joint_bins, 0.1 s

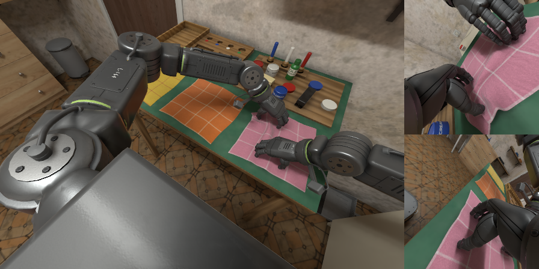R joints 85 42 -103 122 78 -40 -10, 395 -18 813, 11 1 -99, 0 100 1, 62, tips 13 2 105, 18 77 105, 3 77 105, -11 76 103, -23 76 91. L joints 84 37 -99 93 106 -38 -50, 537 41 815, 21 -9 -97, 1 100 -9, 59, tips 12 -5 105, 18 -76 105, 4 -76 105, -11 -76 102, -24 -78 91. Torso joints 622. Base. Head 34 57. Camera 110 39 1278, 44 31 -84, 57 -82 0

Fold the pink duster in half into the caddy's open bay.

128 128 128 128 128 128 128 194 128 128 128 128 128 128 128 128 128 128 127 128 128 128 128 128 128 128 128 128 128 128 220 128 129 128 128 128 128 128 128 128 128 128 128 128 128 128 128 128 128 128 128 128
